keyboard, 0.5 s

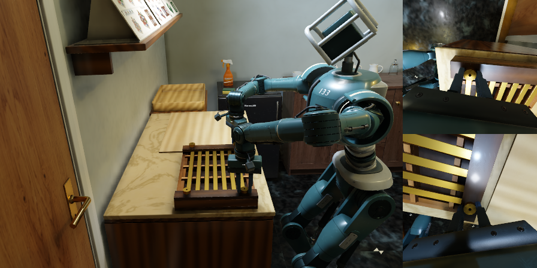R 129 635 1370, 0 100 0, -43 0 90, 27. L 121 635 990, 0 100 0, -99 0 16, 27. Base. Camera 708, -2 39 92, 100 4 0

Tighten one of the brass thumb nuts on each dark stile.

R> e59 x26 L> e59 x26
